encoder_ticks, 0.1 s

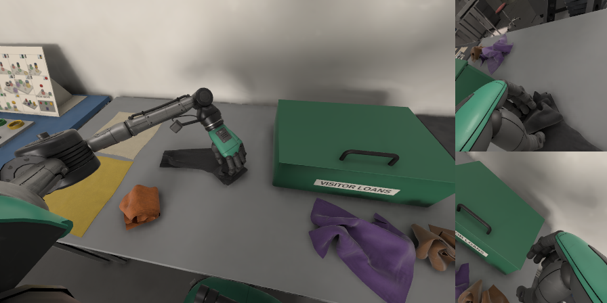R joints 80 99 -50 120 97 -71 12, 427 -374 283, 0 0 -100, 98 21 0, 47, tips 15 16 124, 21 78 125, 4 78 125, -13 78 122, -27 80 109. L joints 63 47 -62 88 104 -86 -85, 460 163 28, 0 -1 -100, 48 88 -1, 39, tips 15 -20 124, 21 -74 125, 4 -74 125, -13 -74 122, -28 -77 110. Torso joints 230. Base. Head 19 40. Camera 141 28 479, 62 25 -74, 32 -95 -5
2954,3177,1484,3417,3147,1236,2185,47,15,16,124,21,78,125,4,78,125,-13,78,122,-27,80,109,2769,2578,1341,3044,3232,1070,1084,39,15,-20,124,21,-74,125,4,-74,125,-13,-74,122,-28,-77,110,230,0,0,2048,2264,2505

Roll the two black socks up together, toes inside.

2954,3176,1485,3417,3147,1235,2186,47,15,16,124,21,78,125,4,78,125,-13,78,122,-27,80,109,2795,2580,1312,3108,3144,1078,1159,40,15,-19,124,21,-75,125,4,-74,125,-13,-75,122,-27,-77,110,230,0,0,2048,2263,2505
